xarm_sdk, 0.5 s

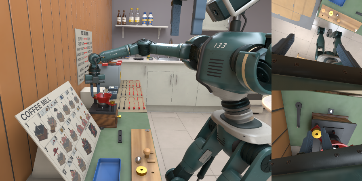R 590 -378 906, 0 0 -100, -98 -19 0, 22. L 350 261 1249, 0 0 -100, 0 -100 0, 110. Base. Camera 533 688 1224, -16 -95 -26, -99 16 3
right.set_servo_cartesian([590.4, -378.2, 906.4, 179.9, 0.1, -78.9])
right.set_gripper_position(167)
left.set_servo_cartesian([349.8, 261.1, 1248.7, 180.0, 0.0, 0.0])
left.set_gripper_position(850)
base.move(0.0, 0.0, 0.0)

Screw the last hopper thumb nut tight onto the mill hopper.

right.set_servo_cartesian([590.4, -378.2, 906.4, 180.0, 0.1, -89.6])
right.set_gripper_position(3)
